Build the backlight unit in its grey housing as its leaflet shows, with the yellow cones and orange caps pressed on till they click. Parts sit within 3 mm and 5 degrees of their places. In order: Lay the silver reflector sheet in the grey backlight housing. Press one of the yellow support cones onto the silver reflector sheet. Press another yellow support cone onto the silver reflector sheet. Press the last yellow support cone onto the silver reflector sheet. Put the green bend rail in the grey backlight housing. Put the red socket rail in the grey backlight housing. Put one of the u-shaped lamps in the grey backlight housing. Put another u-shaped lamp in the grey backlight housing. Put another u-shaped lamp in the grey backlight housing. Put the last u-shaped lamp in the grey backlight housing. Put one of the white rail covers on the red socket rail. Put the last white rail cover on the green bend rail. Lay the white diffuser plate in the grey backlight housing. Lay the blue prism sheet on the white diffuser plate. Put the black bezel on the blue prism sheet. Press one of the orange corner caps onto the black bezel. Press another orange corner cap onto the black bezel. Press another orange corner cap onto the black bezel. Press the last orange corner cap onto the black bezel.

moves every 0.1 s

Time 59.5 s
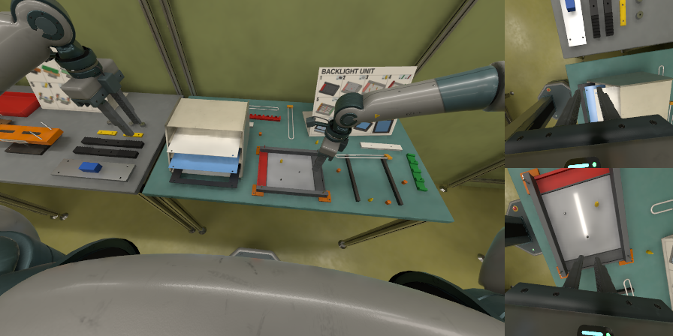C558 R567645342500600500549500587027e635538308 L407600348500600500509500600040e348559293 E506557

R567500462500517499504e558518435
R567500462499518500500e552516432
R567500463499518500500e547516428
R567499463499518500500e540515427
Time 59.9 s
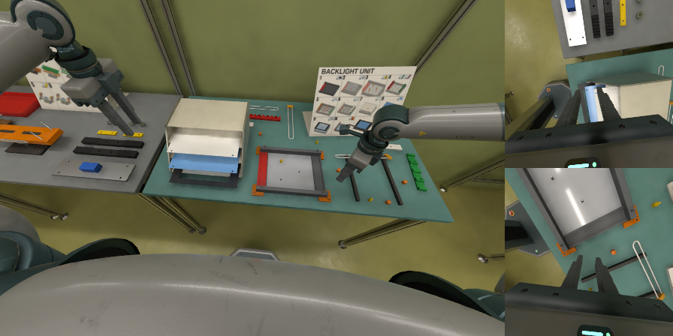C558 R589645330500600500565500576031e654544286 L407600348500600500509500600040e348559293 E506557

R566500462500517499503e536517423
R565501463500517499500e532519420
R562505464500517499500
R547515473499513499500
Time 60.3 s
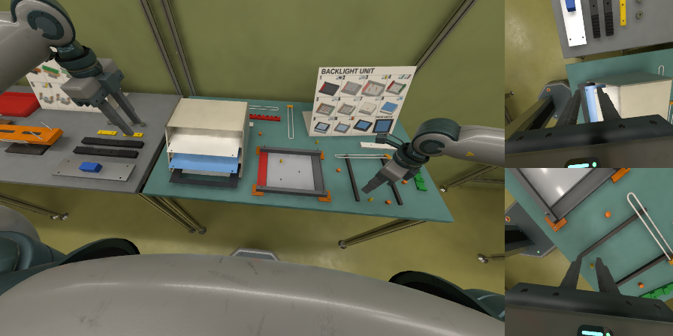C558 R610646319499600500578500562034e665550260 L407600348500600500509500600040e348560293 E506557

R530525483499508499500
R513524492
hold
hold
